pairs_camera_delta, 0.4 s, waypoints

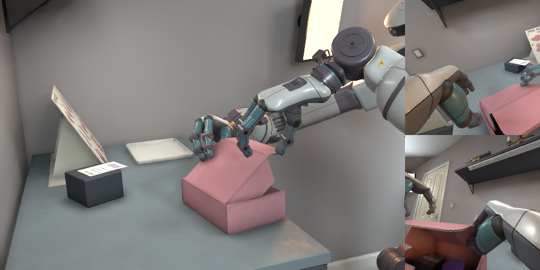R 16 51 1123, -13 70 -71, -65 -60 -47, 1, tips 22 42 153, 31 62 153, 7 64 151. L 127 22 923, -24 88 41, 91 6 40, 64, tips 22 -16 153, 30 -100 155, 6 -100 155. Base. Camera 1283, -5 -97 -22

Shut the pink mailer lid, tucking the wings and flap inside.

R: position x=-1 y=+3 z=+0 rotation rx=+0.0 ry=+0.1 rz=-0.2 grip=-1 thumb thumb_x=-1 thumb_y=+25 thumb_z=-9 index index_x=-2 index_y=-15 index_z=-7 middle middle_x=+0 middle_y=-9 middle_z=-4 | L: position x=-32 y=-16 z=+71 rotation rx=-5.2 ry=+1.1 rz=-18.8 grip=+1 thumb thumb_x=+0 thumb_y=+0 thumb_z=+0 index index_x=+0 index_y=+0 index_z=+0 | base forward=+0 left=+0 turn_left=+0.0
